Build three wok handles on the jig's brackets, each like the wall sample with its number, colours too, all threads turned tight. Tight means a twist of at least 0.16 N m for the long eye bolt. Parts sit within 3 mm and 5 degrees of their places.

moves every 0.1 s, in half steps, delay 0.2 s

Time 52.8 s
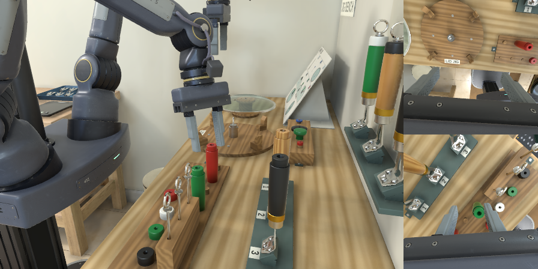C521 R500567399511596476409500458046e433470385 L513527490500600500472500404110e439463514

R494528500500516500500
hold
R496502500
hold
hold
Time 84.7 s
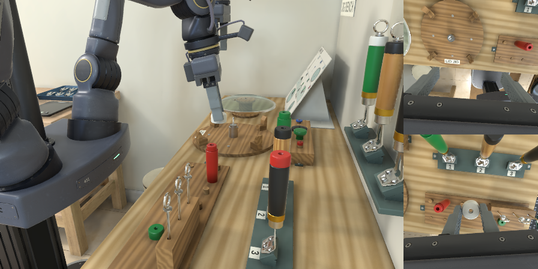C521 R507551407521598498491500400032e431473372 L513527490500600500472500404110e439463514

R583482530500486500500
R583482530500486498500
R581482530498486498500
R575482525498486498500
R563486521500488498500
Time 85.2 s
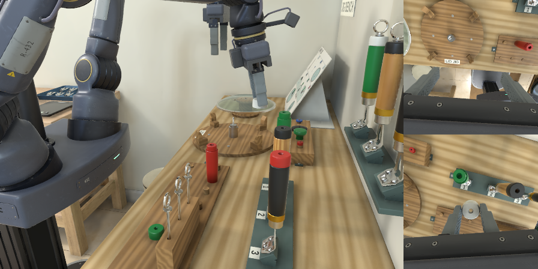C521 R533546416520598502507500400032e450484382 L513527490500600500472500404110e439463514

R536492512
R510498502500498498500
hold
hold
hold
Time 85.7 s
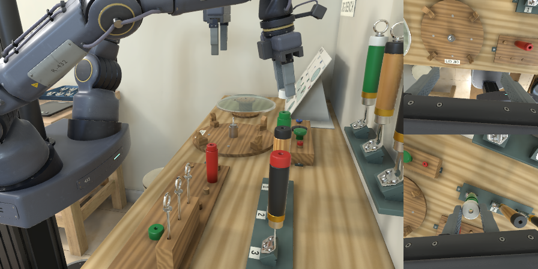C521 R546543420520598503515500401032e460496393 L513527490500600500472500404110e439463515

hold
R496522500
R496542500
R496546498
R496538498
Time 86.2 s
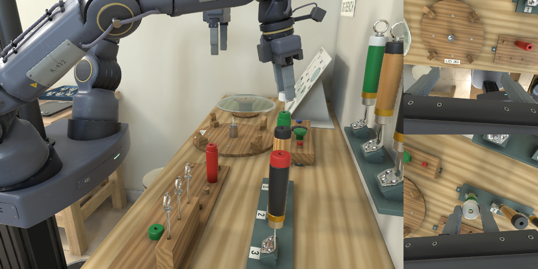C521 R546546420521598503515499401032e460496392 L513527490500600500472500404110e439463515

R496534500
R498528500
R498518498
hold
hold
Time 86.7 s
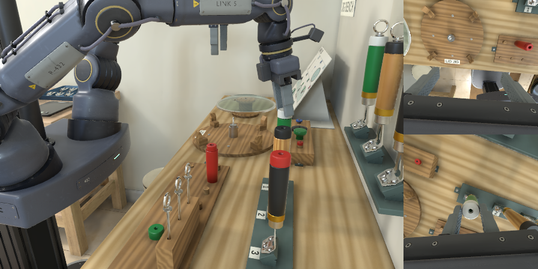C521 R546554420521598503515500401032e461497390 L513527490500600500472500404110e439463515

R496504498500500500513
hold
hold
hold
hold
hold
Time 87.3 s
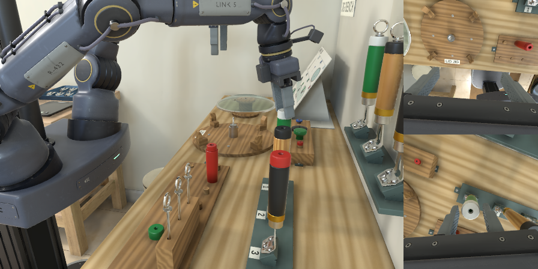C521 R546555420521598503515500401045e461497390 L513527490500600500472500404110e439463514

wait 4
R498496500 L498496498
R498484500e502488496 L498482498e502482498
R496466500e502468496 L496466498e502464498
R496452498e500456500 L496454500e502456498
R496450500e500456504 L496450500e502458498
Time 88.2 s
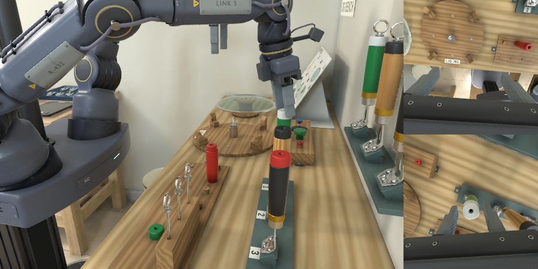C521 R546553420521598503515500401045e461496390 L513526490500600500472500404110e439462514

R498454500e500460504 L498454500e502458498
R498460498e502460502 L498460498e502458498
R496464498e502460500 L496464498e502458498
R496474498e502462498 L496474498e502460498
Re502478500 L496488500
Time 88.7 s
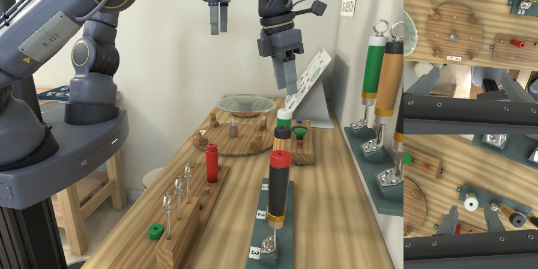C521 R546540420521598503515500401045e461484389 L513513490500600500472500404110e438450514

hold
hold
hold
hold
R483498475 L491514468500488500460
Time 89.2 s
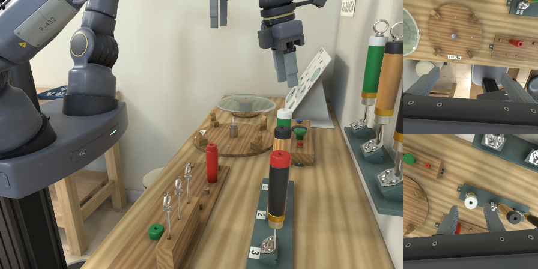C521 R546537420521598503515500401045e461479389 L513509490500600500472500404110e438445514

R468498451 L485528435500474500460
R457498428 L478538411500466500460
R453500424 L476542405500462500500
R451498422 L476546403500460500460
R451498422 L476546403500460500460
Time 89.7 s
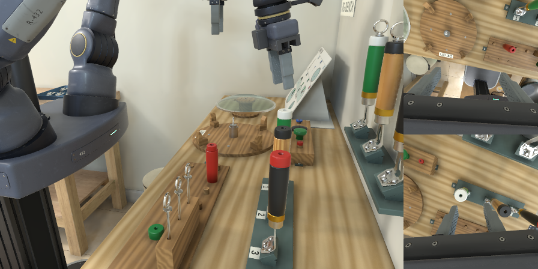C521 R541537411521598503515500401045e456473381 L511514479500600500488500401097e440445512

R451498422 L476544403500460498461
R452498420 L476544401498460498500
R451498422 L476546403498460500500
R451498422 L476546405500460500500
R451500422e450488458 L476546403500458500500
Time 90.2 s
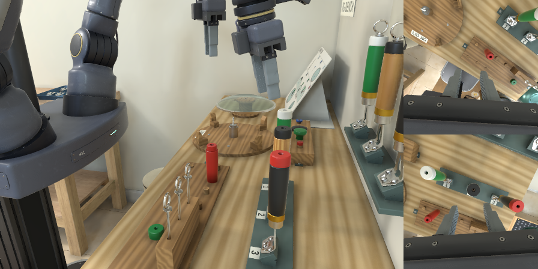C521 R529536390521598503515500401045e442465366 L505526452500600500524500403030e447445501

R451500422 L476544403498458500500
R451498422 L476546403498460500500
R451496422 L476546403498460498500
R453498424 L476546405500460500500
R453500424 L478544407500460500500
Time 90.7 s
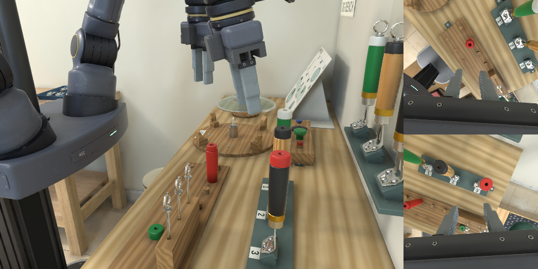C521 R518536371521598503515500401045e428461356 L500537429500600500555501417030e454449481

R453498424 L478544405498460500500
R453498424 L478544405498460498500
R451498424 L476546405498460498500
R451500424 L478550413500460500500
R451498424 L485556439500464500500
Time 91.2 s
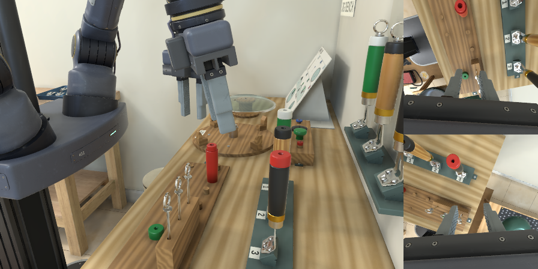C521 R504535348521598503515500401045e416458351 L494550400500600501584500446030e455457458

R453498424 L491558468498470500500
R453498426 L496536490498482500500
R453498426
R461498436500500500500 L500502504
R468498453
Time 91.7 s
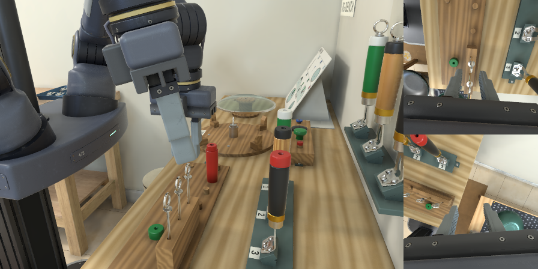C521 R492534327521598503515500401045e407457348 L490563385499600501596501472030e454466443

R481500473
hold
hold
hold
L498500502
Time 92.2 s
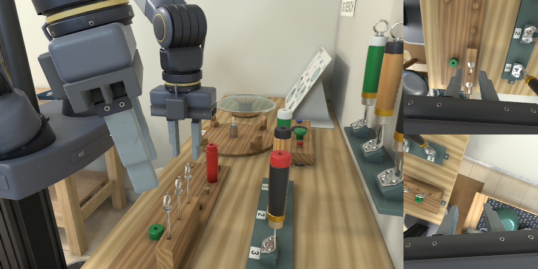C521 R485534315521598504515500401045e404458346 L490563385500600501596501472030e454466443

hold
R500500506 L498498504
hold
hold
hold
L500522504
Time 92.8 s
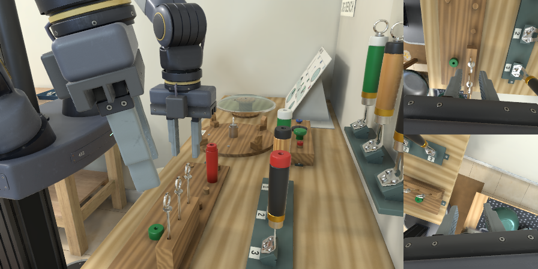C521 R485534316521598503515500401045e404458346 L490563386500600501596501472030e454466443

L502544504498500498500
L502552504
L500544504498500500470
R498500504 L498528504
hold
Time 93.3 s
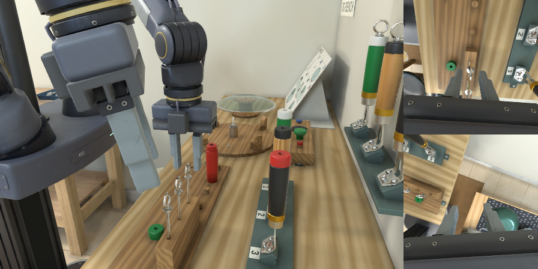C521 R485534316521598503515500401045e404458346 L491571386500600500596500472030e455469441

hold
hold
L500502502
hold
hold
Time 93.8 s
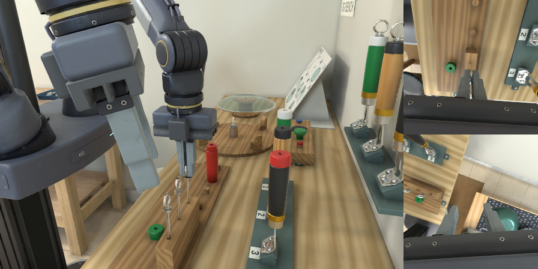C521 R485534316521598503515500401045e404458346 L491573386500600499596500472004e456470441

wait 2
L498466502500496498500
L498430502500492498500
L500404502498492500500
L506396506498490500500
L521396517500488498500
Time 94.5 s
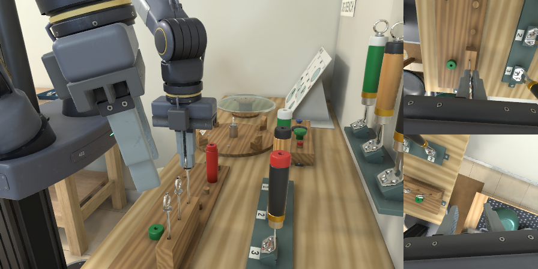C521 R485534316521598503515500401045e404458346 L491566386500600500597499475004e454467443

L539410530500488498500
L562424543500488500500
L576442551500488500500
L582450554498488500500
L582448556498488498500
